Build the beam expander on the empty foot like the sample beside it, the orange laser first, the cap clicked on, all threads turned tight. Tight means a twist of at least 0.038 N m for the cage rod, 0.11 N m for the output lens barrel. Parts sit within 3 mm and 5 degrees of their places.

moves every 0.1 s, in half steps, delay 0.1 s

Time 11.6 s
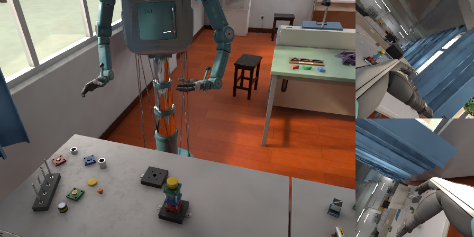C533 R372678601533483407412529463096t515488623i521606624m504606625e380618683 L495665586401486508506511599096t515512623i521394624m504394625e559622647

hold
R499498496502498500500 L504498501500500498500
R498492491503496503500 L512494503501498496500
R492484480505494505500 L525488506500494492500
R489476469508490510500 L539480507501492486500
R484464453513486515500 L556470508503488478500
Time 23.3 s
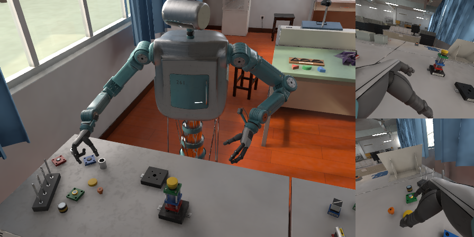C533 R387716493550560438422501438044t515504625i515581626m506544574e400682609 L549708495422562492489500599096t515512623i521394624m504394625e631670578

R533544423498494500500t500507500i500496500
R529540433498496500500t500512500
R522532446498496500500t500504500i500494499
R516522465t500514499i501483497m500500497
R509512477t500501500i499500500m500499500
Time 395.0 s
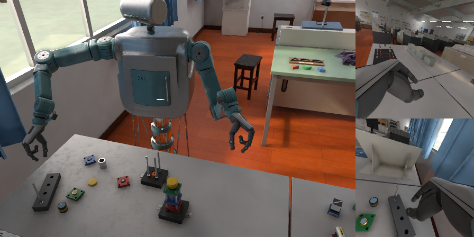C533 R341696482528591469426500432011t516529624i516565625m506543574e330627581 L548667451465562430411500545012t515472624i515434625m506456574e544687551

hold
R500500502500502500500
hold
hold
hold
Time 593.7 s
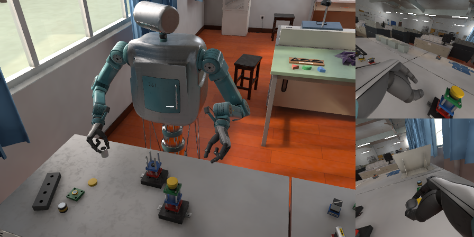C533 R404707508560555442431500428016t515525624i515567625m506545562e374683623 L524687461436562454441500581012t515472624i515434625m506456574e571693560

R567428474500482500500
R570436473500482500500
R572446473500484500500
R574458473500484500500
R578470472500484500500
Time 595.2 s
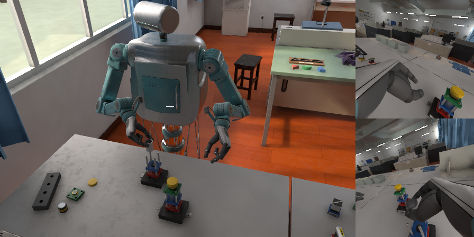C533 R461688489577556469463500407016t515525624i515567625m506545562e393694579 L524687461436562454441500581012t515472624i515434625m506456574e571693560

R504516499
R500510500
hold
hold
hold
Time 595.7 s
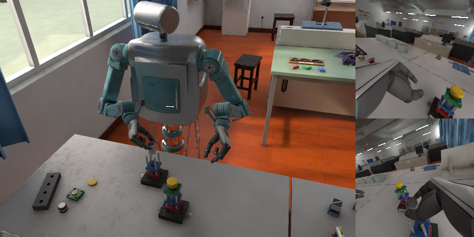C533 R462690488577556469463500407016t515525624i515567625m506545562e394695580 L524687461436562454441500581012t515472624i515434625m506456574e571693560

hold
R498510500500498500500
R498520500
R500532500
R500542500
R500552500
R500556500
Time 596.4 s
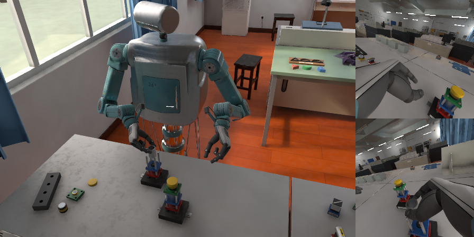C533 R462698488578556470464500407016t515525624i515567625m506545562e394696583 L524687461436562454441500581012t515472624i515434625m506456574e571693560

R500546500
R500530500
R500520500
R500516500
R500512500
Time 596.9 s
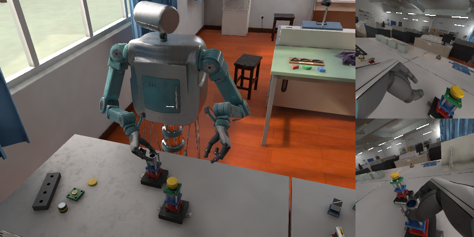C533 R462707488578556470464500407016t515525624i515567625m506545562e395697586 L524687461436562454441500581012t515472624i515434625m506456574e571693560

R500510500
R500506500
hold
R500500500
hold
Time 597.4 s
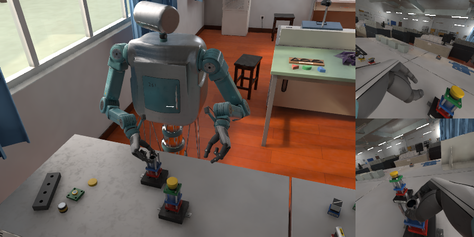C533 R462709488577556470464500407016t515525624i515567625m506545562e396697587 L524687461436562454441500581012t515472624i515434625m506456574e571693560

hold
Rt501509498i501492498
Rt499500500i500499500
Rt500499500i500501500
Rt500498500i500501500
Rt500498500i500502500
Rt500498500i500503500
Rt500492500i500508500m500499504
Ri500508500m500499506
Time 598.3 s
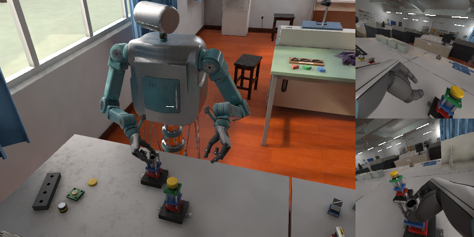C533 R462709488578556470464500407023t515520625i515573626m506545563e396697587 L524687461436562454441500581012t515472624i515434625m506456574e571693560

Rm500501507
Rt500498500m500500506
Rm500500506
hold
hold
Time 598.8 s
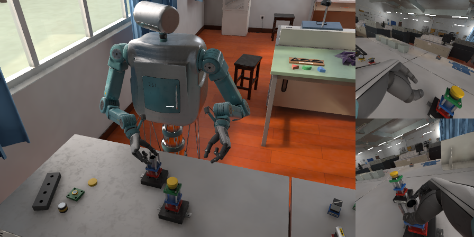C533 R462709488578556470464500407032t515515625i515578626m506544573e396697587 L524687461436562454441500581012t515472624i515434625m506456574e571693560

Rm500500501
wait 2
R500494500
R500482500
R500466500e490494488
R500450500
R500448500
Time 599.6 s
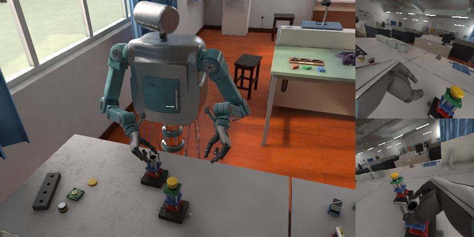C533 R462704488577556470464500407031t515515625i515578626m506544574e394696584 L524687461436562454441500581012t515472624i515434625m506456574e571693560

R500458500
R500476500
R500490500
R500496500
hold
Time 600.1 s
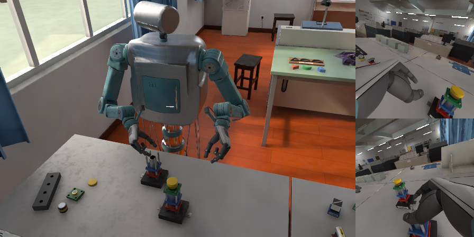C533 R462696488577556470464500407031t515515625i515578626m506544574e394695582 L524687461436562454441500581012t515472624i515434625m506456574e571693560

hold
hold
R494496499500502500500t500495500i500505500
R488492499500506500500t500489500i500511500
R474490498500512500500t500488500i500513500
R460490495500518500500i500509500
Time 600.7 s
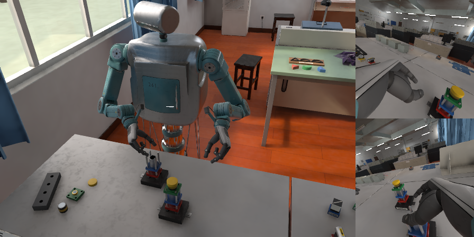C533 R459695488576556467460500408045t515506625i515588626m506544574e394696583 L524687461436562454441500581012t515472624i515434625m506456574e571693560

R444492494500524500500
R430492493500530500500
R418494492500534500500e497504524
R414496491500536500500e497504522
R412498491500536502500
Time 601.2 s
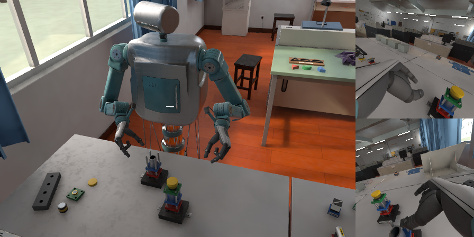C533 R440693485565555447437500423051t515502625i515592626m506544574e394697589 L524687461436562454441500581012t515472624i515434625m506456574e571693560

R412500489502536502500
R410500488500538500500
R410500488500538500500
R412502489500536500500e508502500
R416504490500536500500e507502495
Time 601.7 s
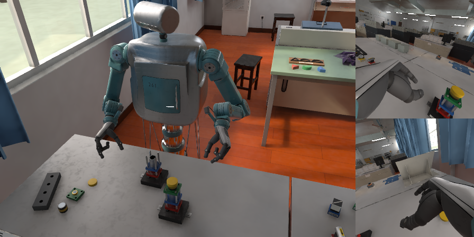C533 R415693481544556430415500447051t515502625i515592626m506544574e396698592 L524687461436562454441500581012t515472624i515434625m506456574e571693560

R421508488500538502500e514504493
R426514490502538502500
R435520490500536500500
R441528491500536500500
R446534492500534500500e509500486
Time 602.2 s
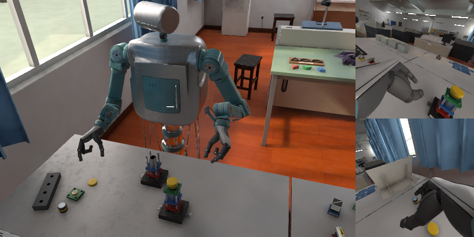C533 R395697478518556419402500478051t515502625i515592626m506544574e402700589 L524687461436562454441500581012t515472624i515434625m506456574e571693560

R452538493500534500500e498496481
R459546493502536500500e495494478
R467552493502536500500e494492474
R471558493500534500500e492490472
R475566494500534500500e497490469
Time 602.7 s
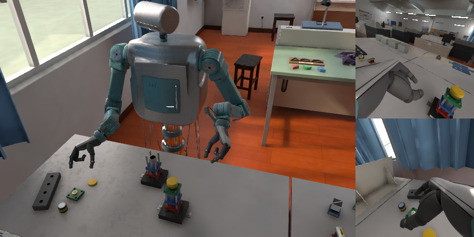C533 R384710476492557418400500510051t515502625i515592626m506544574e400698583 L524687461436562454441500581012t515472624i515434625m506456574e571693560

R482570496500534500500e516494465
R489570495500532500500e533496464
R495562497500526500500
R498552500502520500500
R498536500502514500500
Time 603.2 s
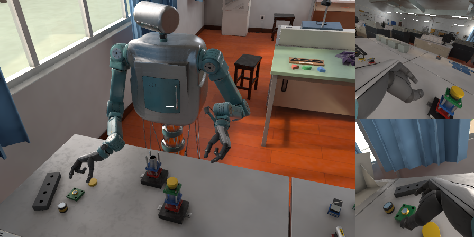C533 R380727476471557423406500535051t515502625i515592626m506544574e407696575 L524687461436562454441500581012t515472624i515434625m506456574e571693560

R500522500500508500500
R500510500500504498500
R500504500
R500502500500502500500
hold
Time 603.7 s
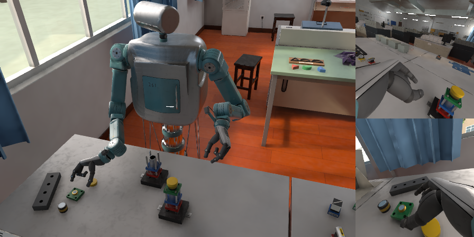C533 R380730476468557424408500539051t515502625i515592626m506544574e409696573 L524687461436562454441500581012t515472624i515434625m506456574e571693560

hold
hold
R497504493
R494510488
R490518479
R489522475500498500500
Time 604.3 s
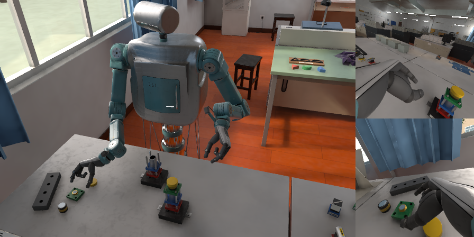C533 R379731474467557424408500539051t515502625i515592626m506544574e409695571 L524687461436562454441500581012t515472624i515434625m506456574e571693560

R489520477
R492516482
R495514485500500498500
R495512485
R495512487
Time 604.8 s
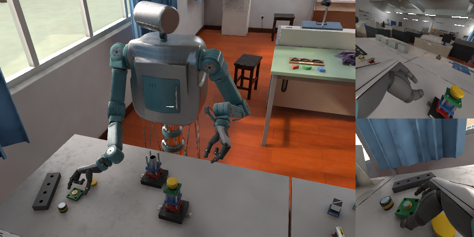C533 R377736469468557424408500539051t515502625i515592626m506544574e410691563 L524687461436562454441500581012t515472624i515434625m506456574e571693560

R494510488
hold
hold
hold
Rt500503500i500496500
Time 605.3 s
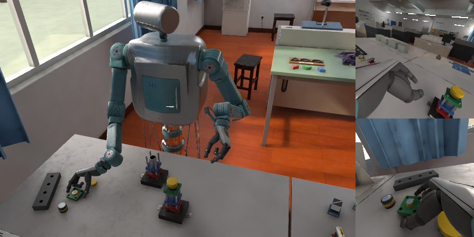C533 R376738467468557424408500539051t515502625i515592626m506544574e411690561 L524687461436562454441500581012t515472624i515434625m506456574e571693560

hold
Rt500503500
Rt500503500i500496500
Rt500503500i500496500
Rt500503500i500496500
Rt500503500i500496500
Rt500503500i500496500
Rt500503500i500496500
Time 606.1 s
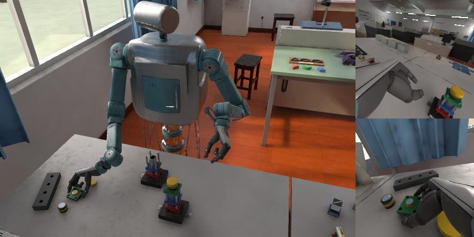C533 R376738467468557424408500539040t515508625i515583626m506544574e411690561 L524687461436562454441500581012t515472624i515434625m506456574e571693560

Rt500503500i500496500
Rt500503500i500495500
Rt500503500i500495500
hold
Rt501511499i501489498m500500498
Rt502520497i502481496m500500497
Rt502523496i502478495
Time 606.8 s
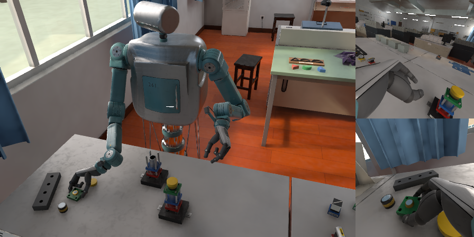C533 R376738467468557424408500539034t515512625i515577625m506544572e411690561 L524687461436562454441500581012t515472624i515434625m506456574e571693560

R500494500t501524496i502477495m500500497
R500484500m500500497
R498472500i503477495m500500497
R500460500t502524496m500500497
R500458500
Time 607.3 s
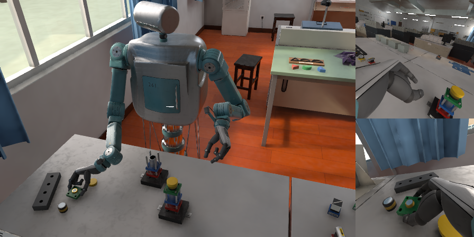C533 R376733467468557424408500539033t514512624i515577625m506544568e410691563 L524687461436562454441500581012t515472624i515434625m506456574e571693560

R500466500m500500497
R500480500
R500490500m500500497
hold
hold
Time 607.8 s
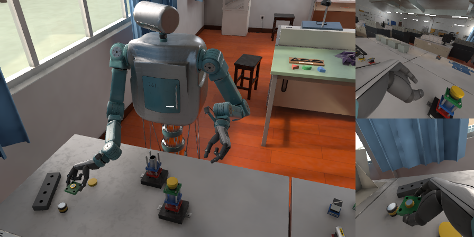C533 R376728467468557424408500539033t514512624i515577625m506544564e409692564 L524687461436562454441500581012t515472624i515434625m506456574e571693560

Rm500501499
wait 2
R500494498500498500500
R503488495500496500500
R504478493500490500500
R507468489500486500500e479502510
R509456486500482500500
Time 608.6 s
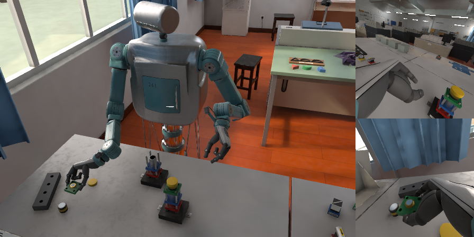C533 R377724465472557423406500534034t514512624i515577625m506545563e407692565 L524687461436562454441500581012t515472624i515434625m506456574e571693560

R513446480500476502500
R519440480500472502500
R525438481500470500500e469496510
R528442484500468500500e461492508
R532446485498468500500e464492506
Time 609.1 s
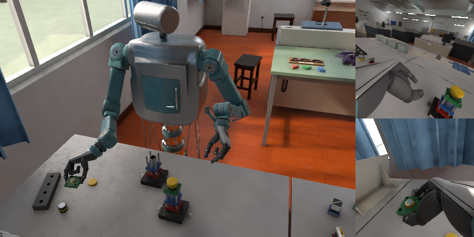C533 R382710460491557419401500511034t514512624i515577625m506545563e399691568 L524687461436561454441500581012t515472624i515434625m506456574e571693560

R536452487498468500500e470494506
R539456490500468500500e476494507
R544464495500470500500e478494507
R548468498500470500500
R551474503500470500500
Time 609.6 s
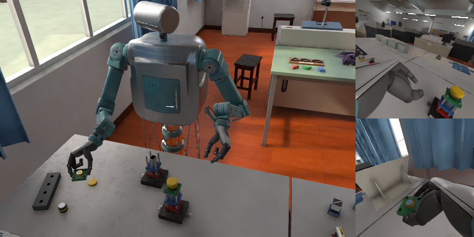C533 R394698458514557419401500483034t514512624i515577625m506545563e393690569 L524687461436562454441500581012t515472624i515434625m506456574e571693560

R554478504500470500500
R561486510500470500500
R567492513500468500500
R574496517500466500500e485500511
R580498520500466500500e486498509
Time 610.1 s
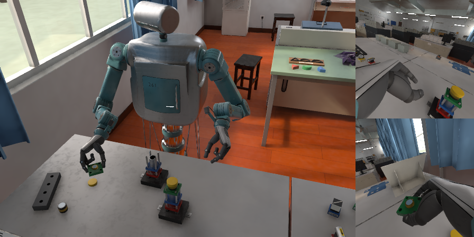C533 R411694460536557426410500456034t514512624i515577625m506545563e390690572 L524687461436562454441500581012t515472624i515434625m506456574e571693560

R583498523500464498500e490498508
R585500525500464498500e490498508
R586500529500462500500
R583498533498462500500
R580498538500462500500
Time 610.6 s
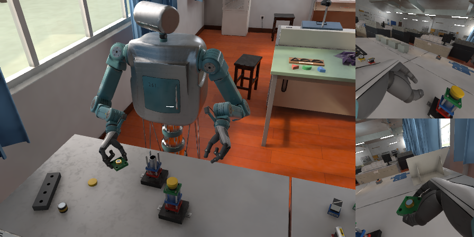C533 R434694468558557442429500429034t514512624i515577625m506545563e387689574 L524687461436562454441500581012t515472624i515434625m506456574e571693560

R576500544500464500500
R571500549500464500500e481490504
R564500551500466498500e476488505
R553500547500470498500
R544500541500474500500
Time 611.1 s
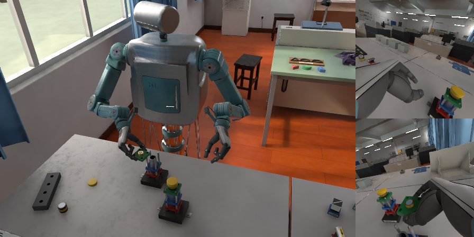C533 R453694481574557463455500411034t514512624i515577625m506545563e383687575 L524687461436562454441500581012t515472624i515434625m506456574e571693560

R534506532500480500500
R528512523500486500500
R515514514500492500500
R507514506500496500500
R502510502
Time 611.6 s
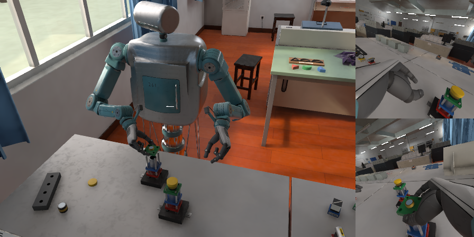C533 R461696488578557473468499405034t514512624i515577625m506545563e383687576 L524687461436562454441500581012t515472624i515434625m506456574e571693560

R500504500
hold
hold
hold
R500504500500498500500t503524496
R500510500
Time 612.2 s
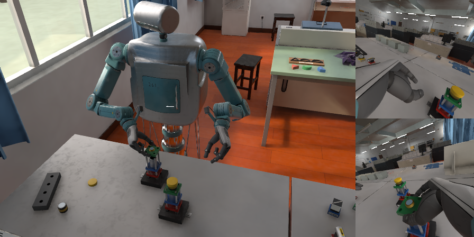C533 R461698488578557474469500405034t515512624i515577625m506545563e382687576 L524687461436562454441500581012t515472624i515434625m506456574e571693560

R500512502502498500500
R500512502
R500512500
R500512500
R500510500
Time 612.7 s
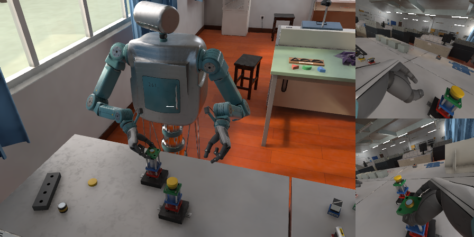C533 R461701488578557475470500405034t515512624i515577625m506545563e383688577 L524687461436562454441500581012t515472624i515434625m506456574e571693560

R500508500
R500504500
R500502500
hold
hold
hold
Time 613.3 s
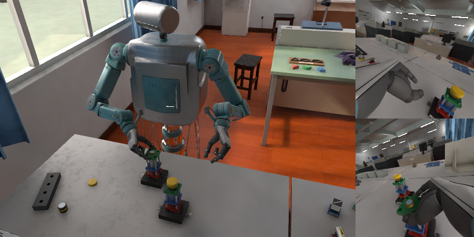C533 R461702488578557475470500405034t515512624i515577625m506545563e383688578 L524687461436562454441500581012t515472624i515434625m506456574e571693560

R500504500
R500508500
R500510500
R500512500
R500510500
R500508502
